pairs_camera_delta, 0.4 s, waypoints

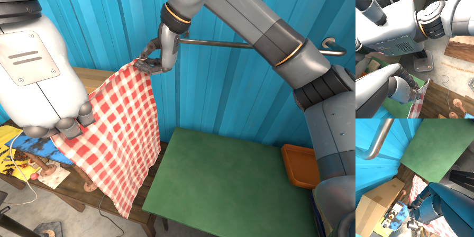R -96 -163 420, -87 5 49, 34 78 53, 0, tips 17 40 123, 24 51 125, 6 47 124, -13 48 121. L -179 6 224, -39 33 86, -57 -82 5, 0, tips 16 -39 125, 24 -51 125, 6 -51 127, -13 -48 121. Base. Head -12 42. Camera 662, 0 -74 -67

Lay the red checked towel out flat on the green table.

R: position x=-7 y=-3 z=+3 rotation rx=+0.0 ry=-0.5 rz=+0.7 thumb thumb_x=+5 thumb_y=+31 thumb_z=-16 index index_x=-2 index_y=-21 index_z=-10 middle middle_x=+0 middle_y=-8 middle_z=-4 ring ring_x=+0 ring_y=+0 ring_z=+0 | L: position x=+1 y=+0 z=-1 rotation rx=-0.8 ry=-2.1 rz=-2.1 thumb thumb_x=+5 thumb_y=-36 thumb_z=-18 index index_x=-2 index_y=+19 index_z=-10 middle middle_x=+0 middle_y=+13 middle_z=-7 ring ring_x=-1 ring_y=-1 ring_z=+0 | base forward=+0 left=+0 turn_left=+0.0
